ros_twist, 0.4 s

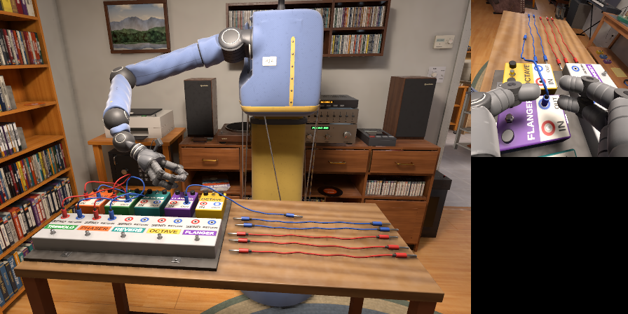R 669 -349 137, 23 86 -46, 97 -18 15, 23, tips 0 -23 159, 15 22 160, -15 22 160. Base. Camera 1542 -36 537, -94 -13 -33, -13 99 -1

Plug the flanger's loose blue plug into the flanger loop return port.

twist: {linear: {x: -0.011, y: 0.028, z: 0.165}, angular: {x: -0.52, y: -0.87, z: 0.62}}
gripper: {position: 0.022}
thumb: {thumb_x: 0.000, thumb_y: 0.000, thumb_z: 0.000}
index: {index_x: 0.000, index_y: 0.000, index_z: 0.000}
middle: {middle_x: 0.000, middle_y: 0.000, middle_z: 0.000}
cmd_vel: {linear: {x: 0.000, y: 0.000}, angular: {z: 0.000}}
